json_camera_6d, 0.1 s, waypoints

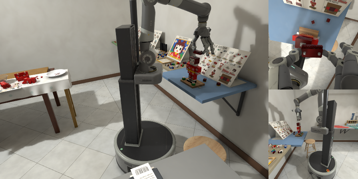R 503 -301 1298, 7 89 45, 50 36 -79, 65, tips 0 -49 176, 30 95 176, 0 39 178, -30 99 175. Base. Camera 1427, -7 -89 -45
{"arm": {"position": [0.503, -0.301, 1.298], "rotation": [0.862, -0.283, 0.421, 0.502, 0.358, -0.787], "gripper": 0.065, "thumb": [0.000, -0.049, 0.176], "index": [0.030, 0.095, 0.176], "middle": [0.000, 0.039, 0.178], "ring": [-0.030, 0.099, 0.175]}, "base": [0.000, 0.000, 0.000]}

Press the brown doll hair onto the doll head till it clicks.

{"arm": {"position": [0.495, -0.312, 1.318], "rotation": [0.904, -0.241, 0.353, 0.423, 0.382, -0.822], "gripper": 0.050, "thumb": [0.000, -0.025, 0.172], "index": [0.030, 0.095, 0.176], "middle": [0.000, 0.004, 0.167], "ring": [-0.030, 0.099, 0.175]}, "base": [0.001, 0.000, 0.000]}
